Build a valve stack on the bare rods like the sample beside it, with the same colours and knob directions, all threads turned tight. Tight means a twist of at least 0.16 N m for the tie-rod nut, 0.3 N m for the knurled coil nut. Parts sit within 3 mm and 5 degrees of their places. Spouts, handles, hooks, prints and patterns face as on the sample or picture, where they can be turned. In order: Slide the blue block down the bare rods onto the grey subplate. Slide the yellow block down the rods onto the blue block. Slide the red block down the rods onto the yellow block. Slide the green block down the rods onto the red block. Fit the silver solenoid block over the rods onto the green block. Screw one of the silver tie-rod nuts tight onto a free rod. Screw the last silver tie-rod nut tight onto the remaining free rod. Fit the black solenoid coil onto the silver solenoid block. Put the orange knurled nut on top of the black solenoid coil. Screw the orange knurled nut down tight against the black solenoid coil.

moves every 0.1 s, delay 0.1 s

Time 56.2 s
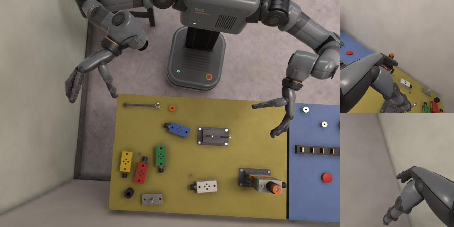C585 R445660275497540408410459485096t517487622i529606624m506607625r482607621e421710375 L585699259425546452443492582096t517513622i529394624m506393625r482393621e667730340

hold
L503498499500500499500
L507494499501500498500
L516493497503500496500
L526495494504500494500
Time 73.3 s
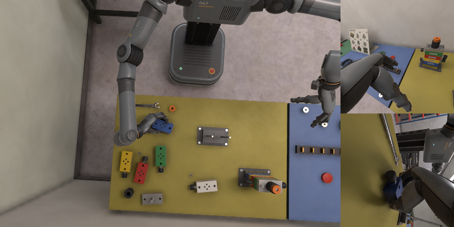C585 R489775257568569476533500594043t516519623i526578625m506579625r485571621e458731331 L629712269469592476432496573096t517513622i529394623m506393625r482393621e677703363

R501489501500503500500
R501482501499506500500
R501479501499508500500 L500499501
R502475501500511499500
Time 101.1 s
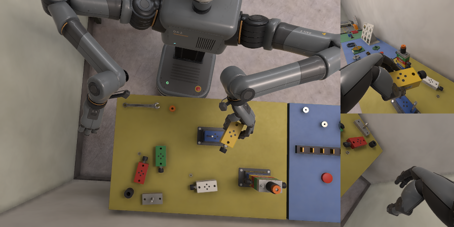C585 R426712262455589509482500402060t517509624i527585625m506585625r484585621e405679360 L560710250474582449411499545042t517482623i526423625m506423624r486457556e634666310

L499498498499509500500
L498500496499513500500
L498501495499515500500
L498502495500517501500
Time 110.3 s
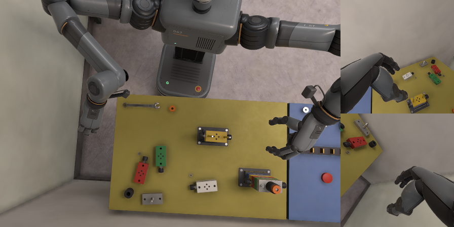C585 R426712262455589508482500402060t517509624i527585625m506585625r484585621e405679360 L579664246458591502505500600060t517492624i527415625m506415625r487460567e645676323

L524497501500500497500
L513505501
L505506500500500499500
hold
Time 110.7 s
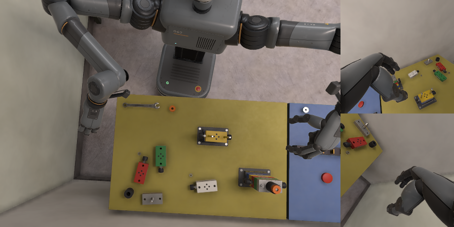C585 R426712262455589508482500402060t517509624i527585625m506585625r484585621e405679360 L590661247461592502505500600060t517492624i527415625m506415625r487460567e646677325

hold
hold
hold
L500500500
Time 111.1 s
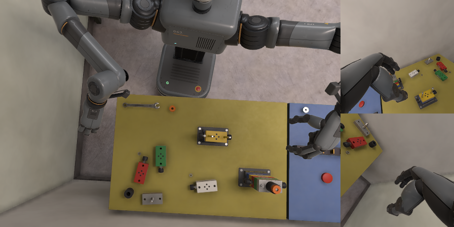C585 R426712262455589508482500402060t517509624i527585625m506585625r484585621e405679360 L590662247462592502505500600060t517492624i527415625m506415625r487460567e646677326

hold
L500500499
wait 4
Rt500496500i500505500m500502500r500496499
Rt500489501i501510501m500509501r502481492
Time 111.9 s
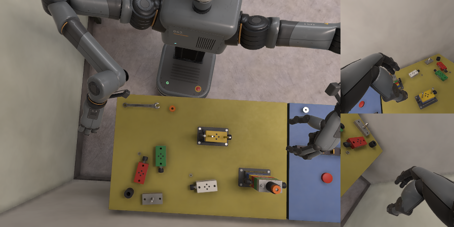C585 R426712262455589508482500402060t517508624i527585625m506585625r484585621e405679360 L590662247462592502505500600060t517492624i527415625m506415625r487460567e646677325

Rt500483499i502517499m500516500r503460472
Rt500483498i501515498m500518500r502463456
Ri501510498m500513499r501479457
hold
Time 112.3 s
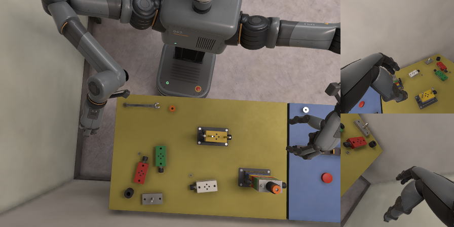C585 R426712262455589508482500402096t517490623i529604624m506603625r487542584e405679360 L590662247462592502505500600060t517492624i527415625m506415625r487460567e646677325

hold
Rr500500497
hold
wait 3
Re499504498
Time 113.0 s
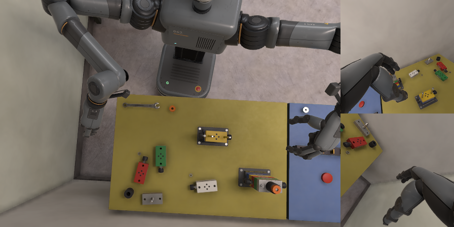C585 R426712262455589508482500402096t517487622i529606623m506607624r487541567e405679360 L590662247462592502505500600060t517492624i527415625m506415625r487460567e646677325

Re497509497
hold
Re498509495
Re497512495
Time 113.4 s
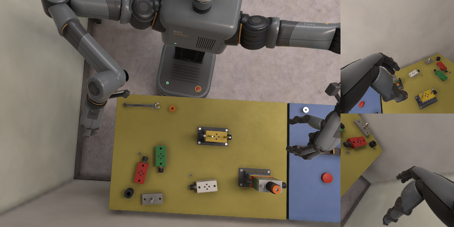C585 R426712262455589508482500402096t517487622i529606623m506607624r487541567e404682358 L590662247462592502505500600060t517492624i527415625m506415625r487460567e646677325

Re497512495
Re497513494
Re497515493
Re497517492
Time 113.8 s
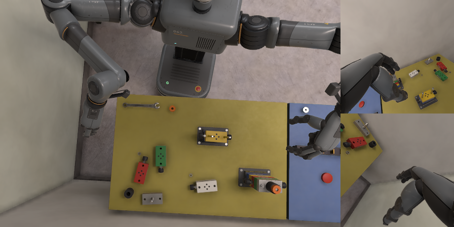C585 R426712262455589508482500402096t517487622i529606623m506607624r487541567e403687357 L590662247462592502505500600060t517492624i527415625m506415625r487460567e646677325

R500500500e497519491
Re497522490
Re498525488
hold
